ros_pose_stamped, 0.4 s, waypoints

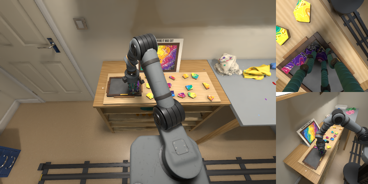R 566 191 62, -1 -1 -100, -100 -5 1, 36. Base. Camera 12 167 814, 58 -2 -82, -3 -100 0
pose: {position: {x: 0.5655, y: 0.1912, z: 0.0617}, orientation: {x: 0.725, y: -0.689, z: -0.001, w: 0.004}}
gripper: {position: 0.0365}
base: {forward: 0.0000, left: 0.0000, turn_left: 0.000}

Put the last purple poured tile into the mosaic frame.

pose: {position: {x: 0.5654, y: 0.1913, z: 0.0618}, orientation: {x: 0.725, y: -0.689, z: -0.001, w: 0.004}}
gripper: {position: 0.0587}
base: {forward: 0.0000, left: -0.0002, turn_left: 0.000}
